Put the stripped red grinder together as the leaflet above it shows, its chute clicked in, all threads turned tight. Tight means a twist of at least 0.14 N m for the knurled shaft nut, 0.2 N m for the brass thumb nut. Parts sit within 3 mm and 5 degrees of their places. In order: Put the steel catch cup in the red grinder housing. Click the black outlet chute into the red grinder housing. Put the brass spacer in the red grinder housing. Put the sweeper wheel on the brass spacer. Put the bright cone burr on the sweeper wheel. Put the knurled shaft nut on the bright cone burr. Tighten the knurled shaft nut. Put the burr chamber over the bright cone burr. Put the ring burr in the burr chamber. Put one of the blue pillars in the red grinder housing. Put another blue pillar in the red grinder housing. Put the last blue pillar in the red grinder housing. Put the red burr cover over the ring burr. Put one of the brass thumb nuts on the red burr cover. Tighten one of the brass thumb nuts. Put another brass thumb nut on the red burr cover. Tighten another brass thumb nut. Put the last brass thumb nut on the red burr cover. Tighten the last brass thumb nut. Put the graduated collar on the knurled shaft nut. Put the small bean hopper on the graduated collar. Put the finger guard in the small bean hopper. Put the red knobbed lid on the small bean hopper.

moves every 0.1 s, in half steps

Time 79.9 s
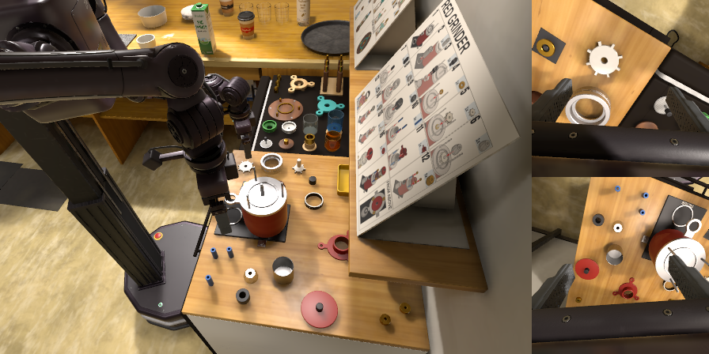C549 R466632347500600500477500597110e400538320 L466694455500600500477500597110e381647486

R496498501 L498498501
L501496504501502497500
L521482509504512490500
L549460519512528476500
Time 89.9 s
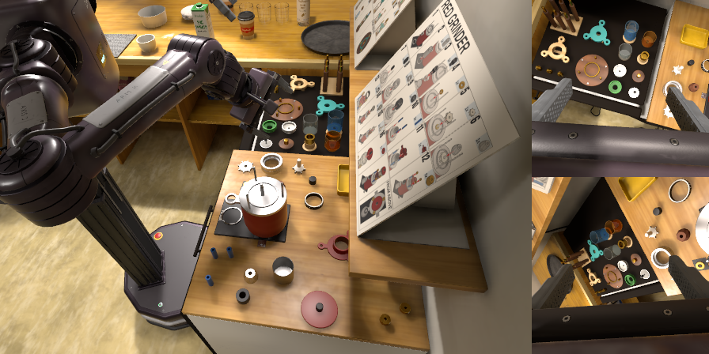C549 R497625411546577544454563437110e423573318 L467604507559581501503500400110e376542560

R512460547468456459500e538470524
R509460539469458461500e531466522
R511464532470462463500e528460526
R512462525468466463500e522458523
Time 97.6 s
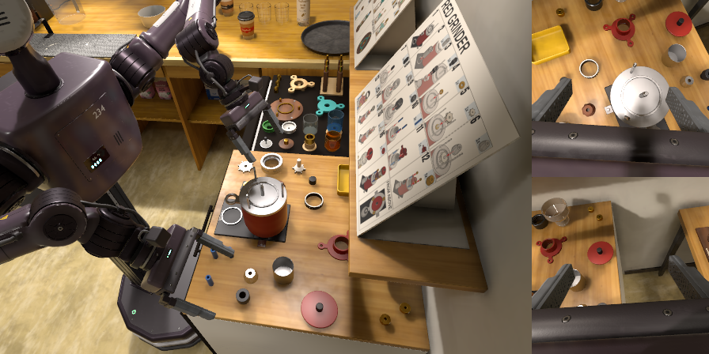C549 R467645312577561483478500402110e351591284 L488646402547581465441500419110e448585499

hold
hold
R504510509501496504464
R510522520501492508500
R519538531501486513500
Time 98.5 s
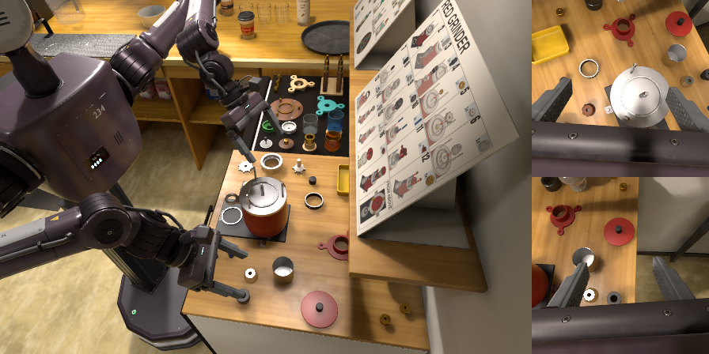C549 R475661324566575498498500400074e368589287 L488647402547581465441500419110e448585499

R531562550500474522500
R530564548498474522500
R530564548497476520500
R530562548496476521500
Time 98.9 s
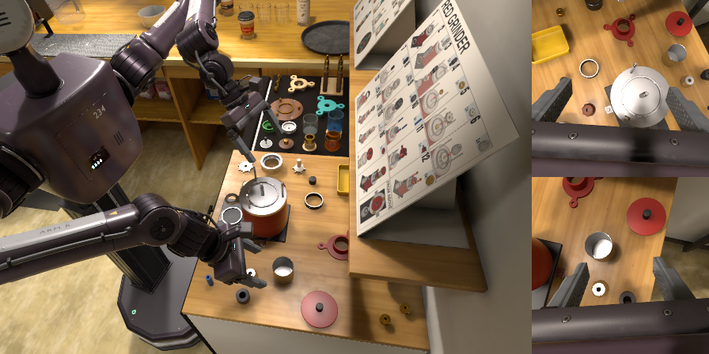C549 R483675334552585509517500401074e385590294 L488646402547581465441500419110e448585499

R530560546496476521500
R527558541497478519500
R522556532495482515500
R515550522497490508500
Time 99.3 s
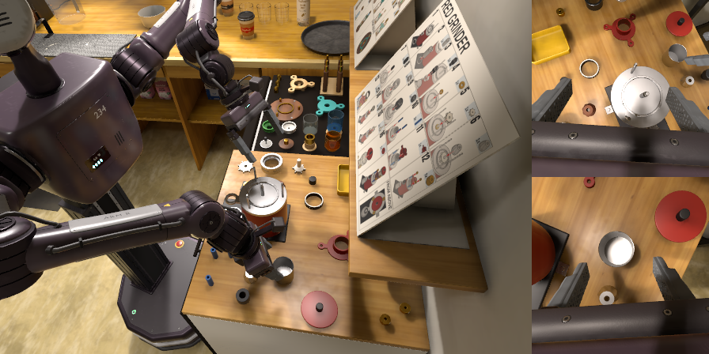C549 R490689343537592513533500405074e401594304 L488647402547581465441500419110e448585499

R509544511499496503500e532520526
R503532503e519516514
R502520499
R499510498
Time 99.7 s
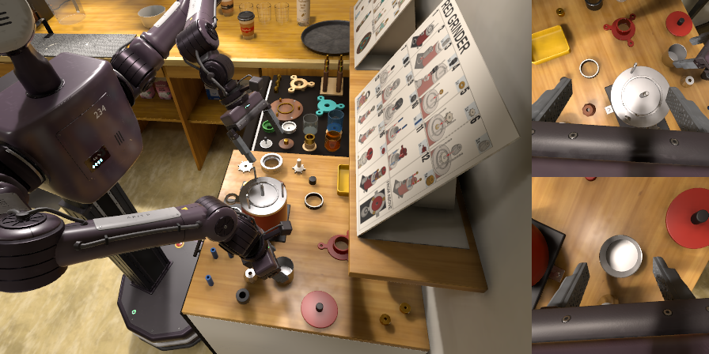C549 R492696345535593513534500406074e405598307 L488647402547581465441500419110e448585499

hold
hold
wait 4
R497498497
hold
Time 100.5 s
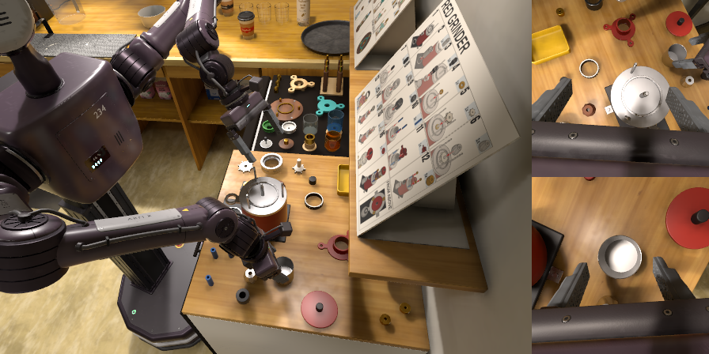C549 R492697345535593513534500406074e405598307 L488647402547581465441500419110e448585499

R497498499
hold
R498500501
R503512503
R507526506498498501500
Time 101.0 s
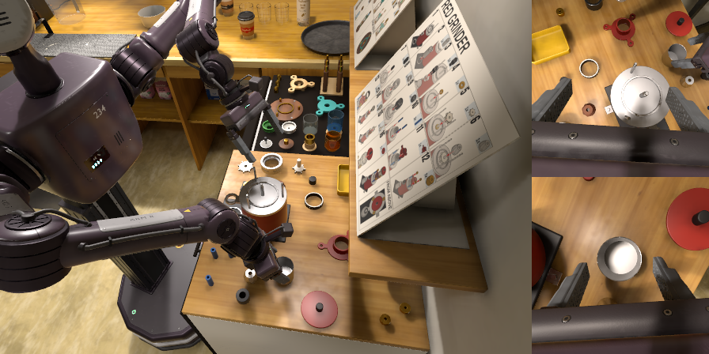C549 R492699345535593513534500406074e406599308 L488646402547581465441500419110e448585499

R509532505
R510528504
R506522504
R503514501
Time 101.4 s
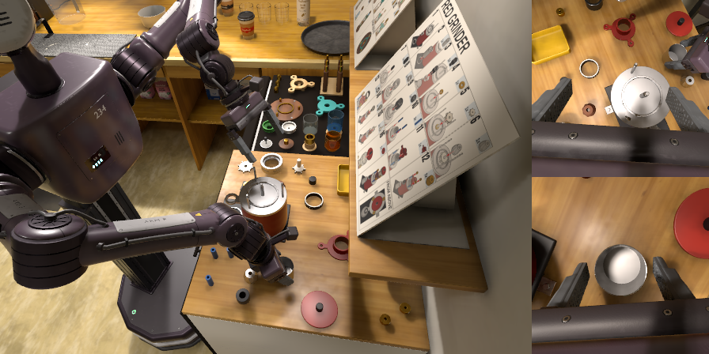C549 R495705346535593513535500406074e409603311 L488647402547581465441500419110e448585499

R500506500
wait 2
R497498499500500500460
R497498499500500500460
R497500499500500500460
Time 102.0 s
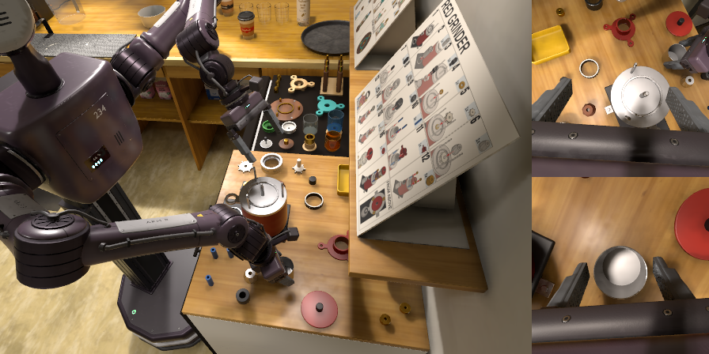C549 R495705346535593513535500406074e410604311 L488647402547581465441500419110e448585499

hold
R496498500502500499460
R496498500502500499460
R497498499500500500490
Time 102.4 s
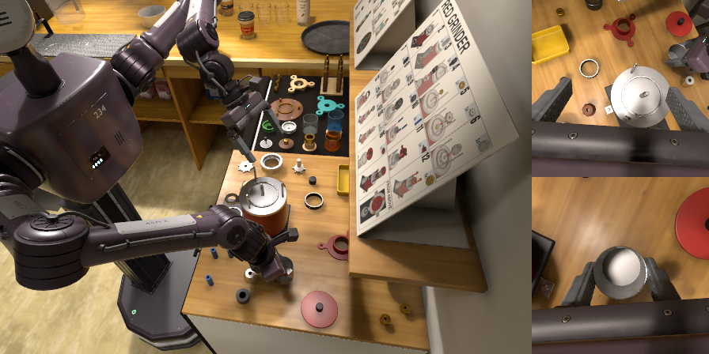C549 R495705346535593513535500406055e409604311 L488647402547581465441500419110e448585499

R497498499500500500490
R497498499500500500490
hold
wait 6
R497480499
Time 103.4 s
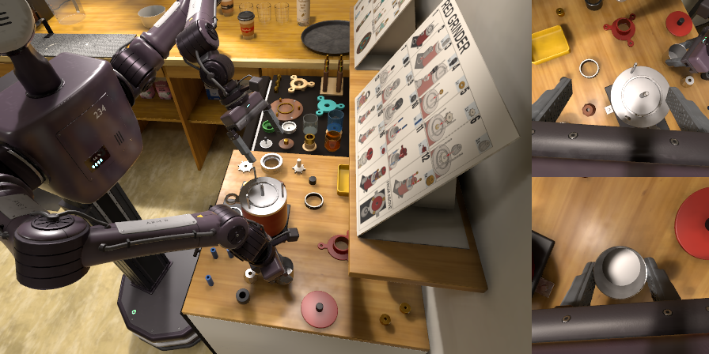C549 R495706346534593513535500406055e409604311 L488647402547581465441500419110e448585499

R493462503
R467452515
R438454527
R417460536499502498500
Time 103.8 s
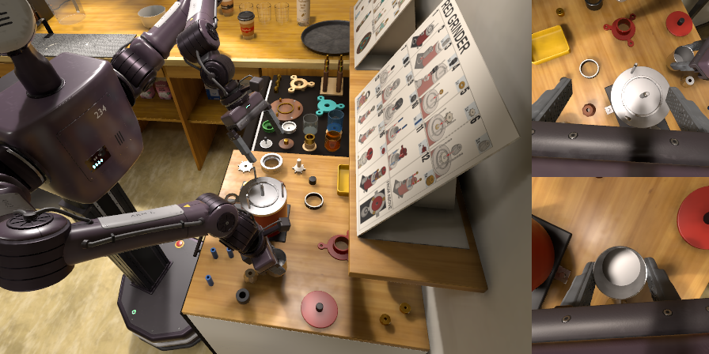C549 R489697349535593513535500406055e405598307 L489647402547581465441500419110e448585499

R410470543e468468479
R407476548e475472486
R410478554e481478490
R414482560e491484499
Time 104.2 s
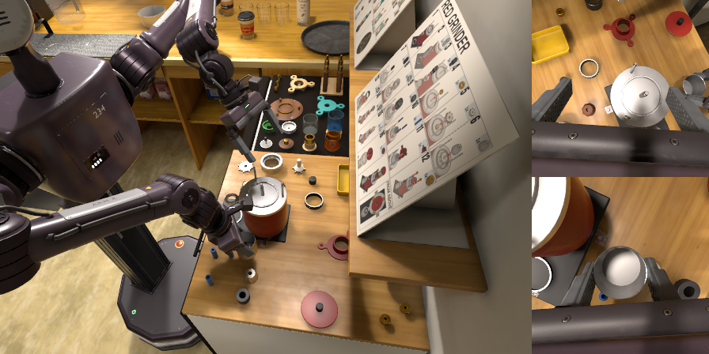C549 R469691360536593512534499406055e398591303 L488646402547581465441500419110e448585499

R417488568e503486512
R423492576e517488526
R430494582e528490538
R437500584e538496547
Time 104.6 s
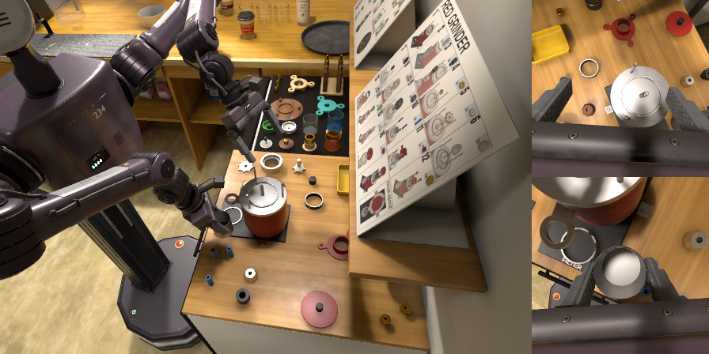C549 R452689376535593512534499406055e401588309 L488647402547581465441500419110e448585499

R443506577e541500553
R459526558e538512547
R477542535e533526534
R506542521e528528526
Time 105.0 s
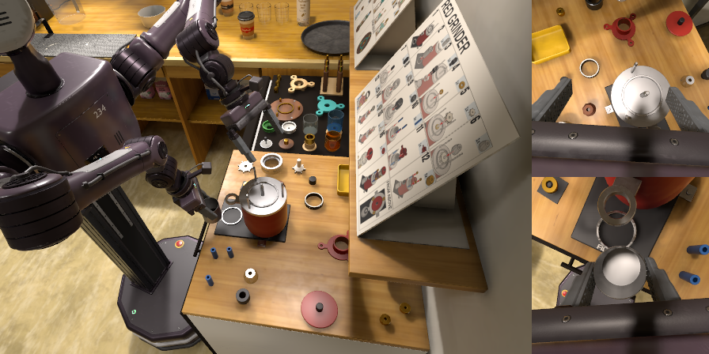C549 R444695390535593512534499406055e410591319 L488647402547581465441500419110e448585499

R533530517
R545518516
R544510517
R534504514
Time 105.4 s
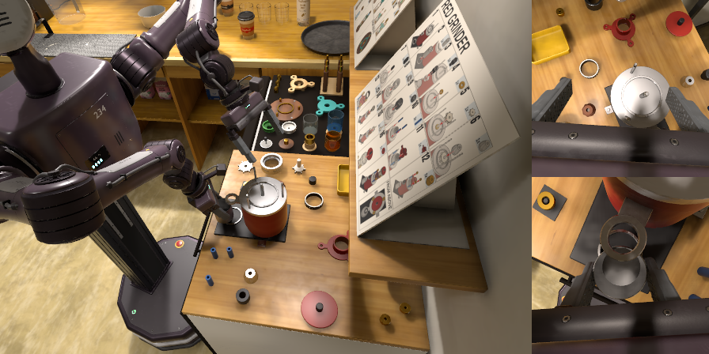C549 R453700393535593512534500406055e414595324 L489647402547581465441500419110e448585499

R523502508
R510500503
hold
hold
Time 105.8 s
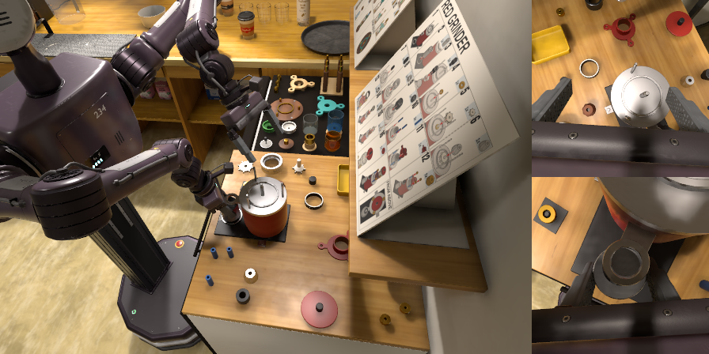C549 R456701395535593512534500406055e415596325 L488647402547581465441500419110e448585499

hold
hold
R500498500
hold
R498498501
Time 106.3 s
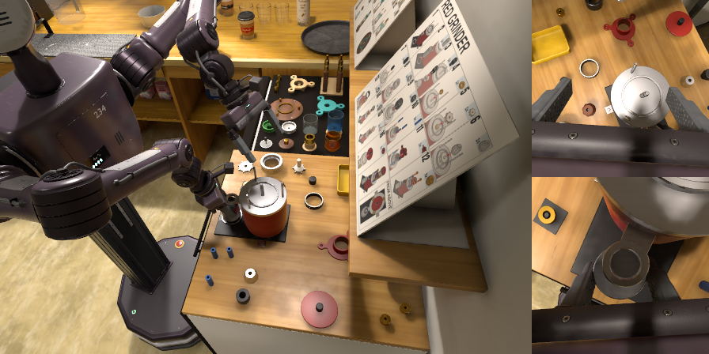C549 R457701395535593512534500406055e415596326 L488647402547581465441500419110e448585499

R498500501
R497504499
R497508499
R497508499
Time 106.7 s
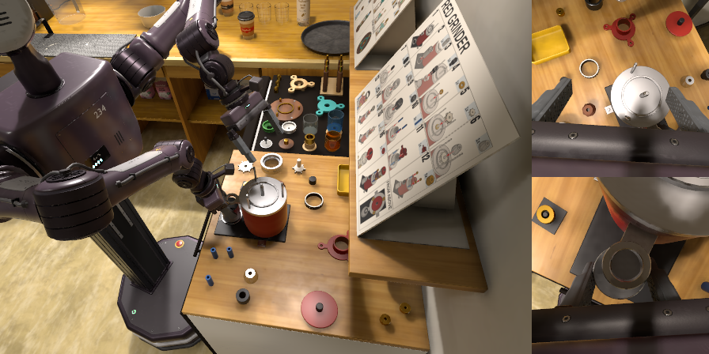C549 R457702395535593512534500406055e416597326 L488647402547581465441500419110e448585499

R497504499
R497504499503500501500
R497504499
R497502499500500500500
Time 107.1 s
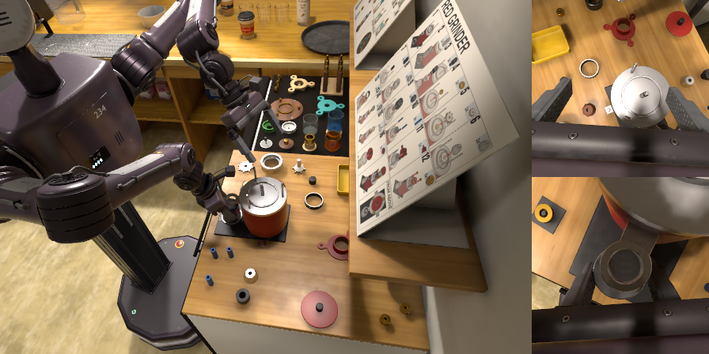C549 R457703395534593513534501406055e416598325 L488647402547581465441500419110e448585499

R497500499
hold
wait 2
R497500499500500500510
hold
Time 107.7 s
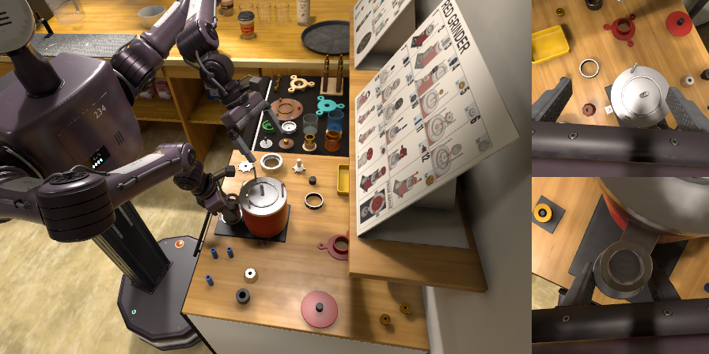C549 R457703395535593513534500406055e416598326 L488647402547581465441500419110e448585499

hold
hold
hold
hold
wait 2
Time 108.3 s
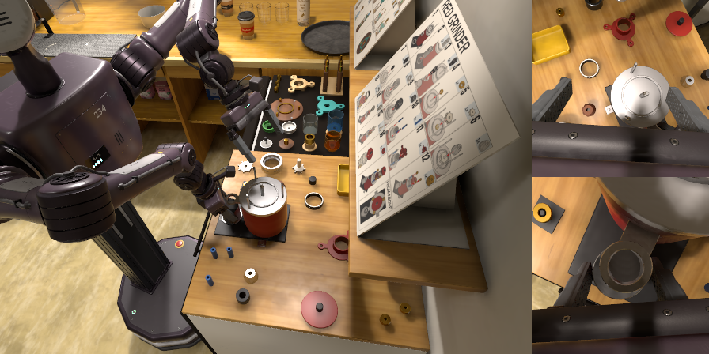C549 R457704395534593513534500406065e416598326 L488647402547581465441500419110e448585499

R490482497 L501502508501496502500
R484464493 L506508521504490505500
R479448491 L512516536506482509500
R474440484500500500488 L517522547507478512500
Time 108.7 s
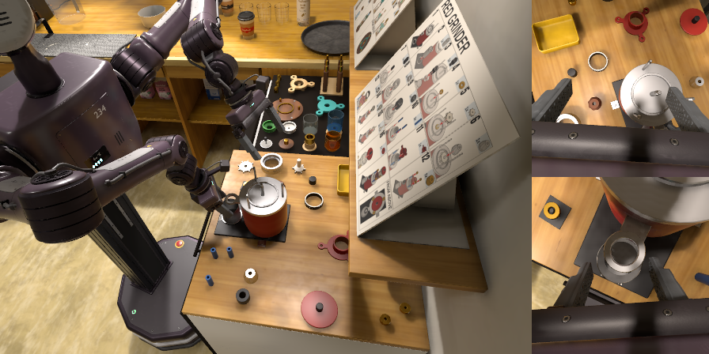C549 R454695394535593513534500406065e414594323 L491649408546584472449499414110e448586500

R479450459500502500500 L520526555508474514500
R487468430e454474441 L521528558509472516500e503502497
R495486407500504500500 L523528557509472516500e503500497
R497496398500504500500 L523526557508472514500
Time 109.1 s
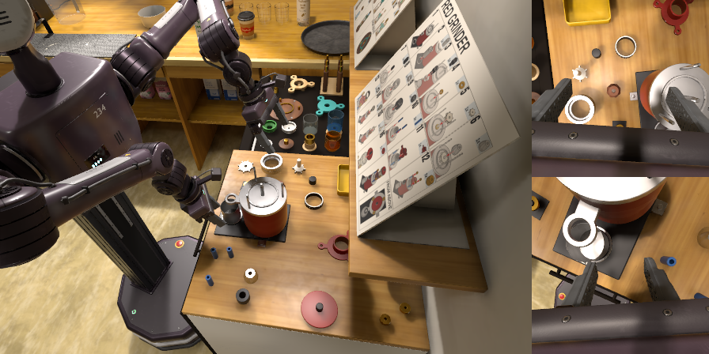C549 R452689377535593512532500405053e404588311 L497656421540591486468500405110e448587500

R500502394500504500500 L521528558507470517500
R506502396499506498500 L521528558505470517500
R511502399499508498500 L521526558502472516500
R517502398500508500500e447510459 L521526556502472516500
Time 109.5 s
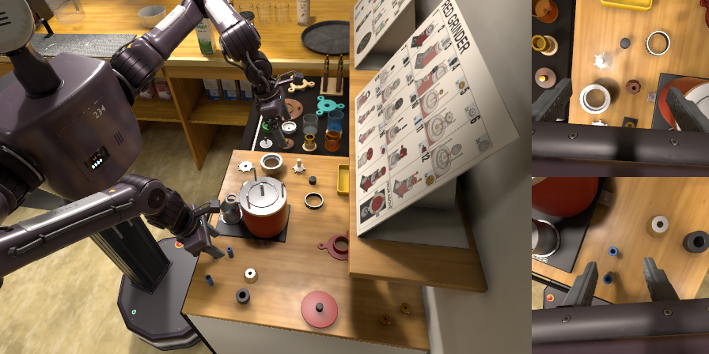C549 R454690355536593511528500404053e390590296 L502662434529596496489499401110e449590502

R524502400500510500500e453512465 L518524551502474514500
R528504403500510500500e463530467 L516520545501478513500
R529508411500510500500e472532473 L512516536502482510500
R529512422500510500500e485524484 L509512529501486508500
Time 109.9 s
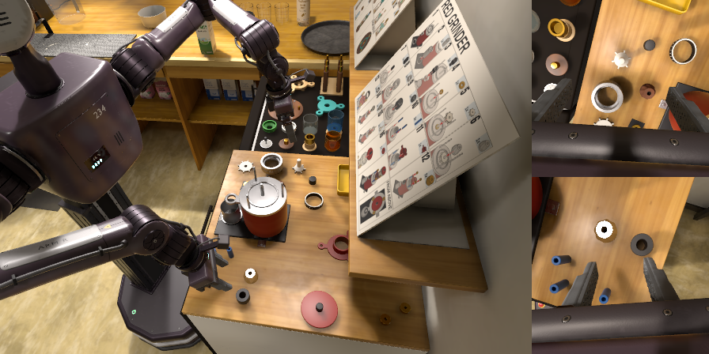C549 R460692334537593508521501402053e380595289 L506667443520598501505500400110e449592502

R524522447499508498500e502520495 L506508519500490506500
R516532474e511530496 L502504514500492504500
R510530492e514532497 L499500509
R504522499e513526499
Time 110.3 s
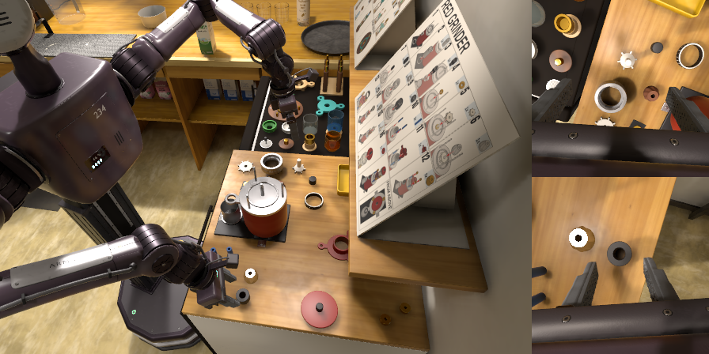C549 R464698329537593507518500402053e381601288 L507668445517599502510500401110e450593502

R500510500e509514501
hold
hold
R496500501
hold
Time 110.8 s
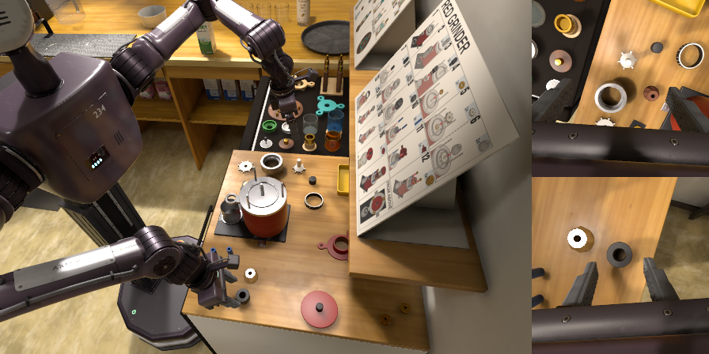C549 R464699329537592507518500402053e381602287 L507668445517598502510500400110e450593502

hold
L497498497
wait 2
L497498499
R498500501
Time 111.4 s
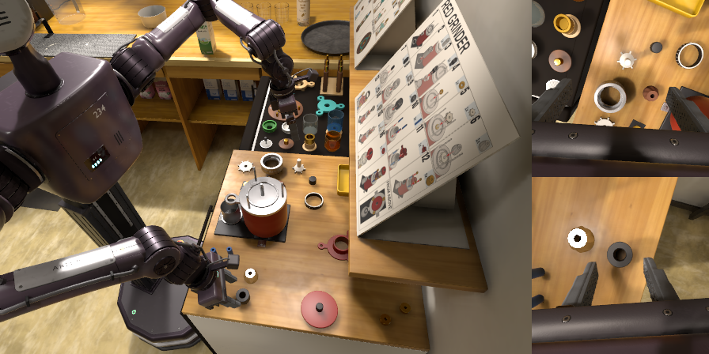C549 R464699329537592507518500402053e381602287 L507668445517598502510500400110e450593502

hold
R503506501
R507518501
R510530504499502503500
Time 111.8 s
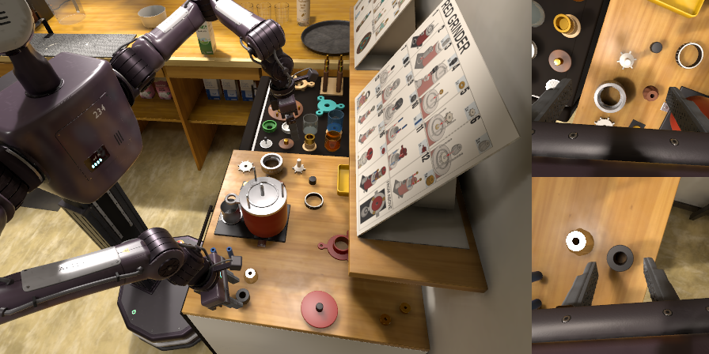C549 R466702329537593507518500402053e383603288 L507668445517598502510500400110e450593502

R512532504
R510528503500500500500
R504518500
R500510500
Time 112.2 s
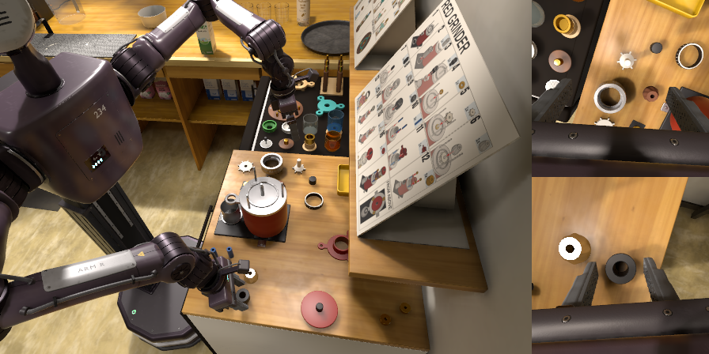C549 R468707330536593507517500402053e387606290 L507668445517598502510500400110e450593502

R500502500
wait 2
R497500499500500500460
R497500499500500500460
R496498500500500500460
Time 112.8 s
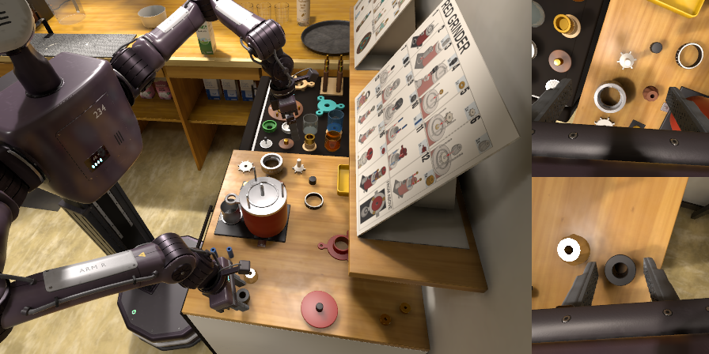C549 R468708330536593506517500402053e387607290 L507668445517598502510500400110e450593502

hold
R498498501500500500460
hold
hold
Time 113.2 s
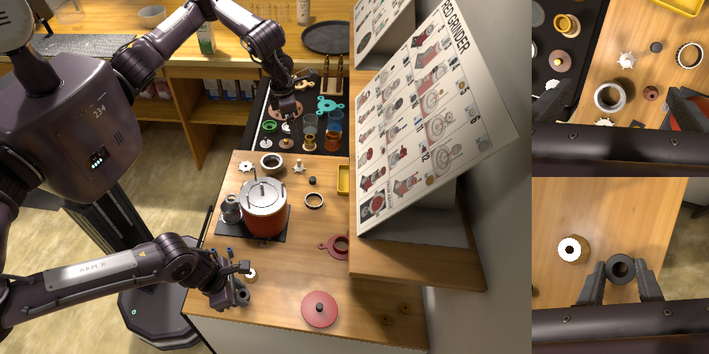C549 R468708330536593506517500402033e387607290 L507668445517598502510500400110e450593502

hold
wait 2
R497484499
R496466501
R490450519
